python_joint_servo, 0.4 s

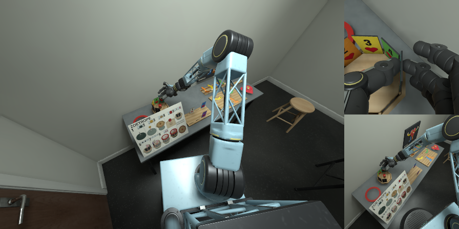R joints 18 51 23 102 65 31 -42, 798 184 150, 26 70 -67, 93 -36 -1, 0, tips 0 -12 176, 30 26 178, 0 9 177, -30 26 178. Torso joints 556. Camera 13 193 918, 59 -8 -81, -14 -99 0
arm.servo_j([0.314, 0.890, 0.403, 1.785, 1.141, 0.546, -0.726])
arm.gripper.move(0.000)
arm.move_thumb(0.000, -0.012, 0.176)
arm.move_index(0.030, 0.026, 0.178)
arm.move_middle(0.000, 0.009, 0.177)
arm.move_ring(-0.030, 0.026, 0.178)
torso.move(0.556)

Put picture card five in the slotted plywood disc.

arm.servo_j([0.309, 0.900, 0.401, 1.775, 1.133, 0.550, -0.725])
arm.move_thumb(0.000, -0.001, 0.171)
arm.move_middle(0.000, -0.007, 0.169)
